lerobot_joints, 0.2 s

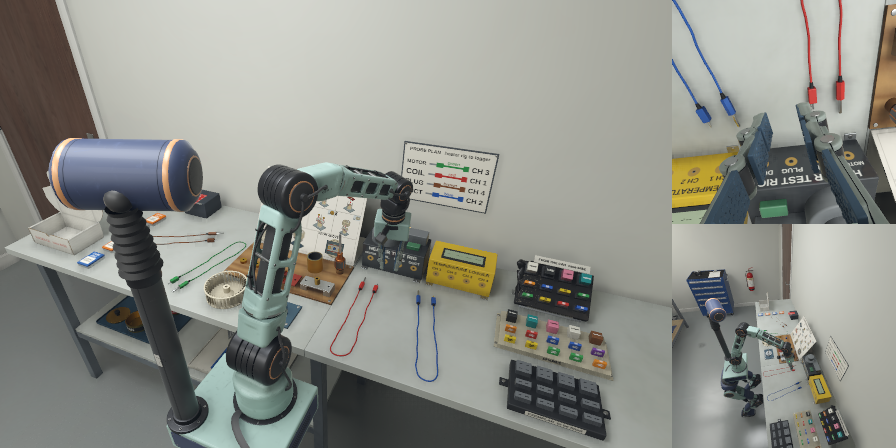R joints 6 16 -18 98 12 60 -38, 507 -158 165, 16 3 -99, -16 99 0, 29. Torso joints 284. Base. Camera -459 -379 909, 79 32 -53, 38 -92 0
{"j1.pos": 5.7, "j2.pos": 16.0, "j3.pos": -18.5, "j4.pos": 97.9, "j5.pos": 11.8, "j6.pos": 59.6, "j7.pos": -37.7, "grip.pos": 21, "t1.pos": 284.1, "forward.pos": 0.0, "left.pos": 0.0, "turn_left.pos": 0.0}

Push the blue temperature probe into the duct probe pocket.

{"j1.pos": 11.4, "j2.pos": 21.2, "j3.pos": -18.2, "j4.pos": 95.4, "j5.pos": 16.1, "j6.pos": 56.3, "j7.pos": -46.0, "grip.pos": 21, "t1.pos": 284.0, "forward.pos": 0.0, "left.pos": 0.0, "turn_left.pos": 0.0}
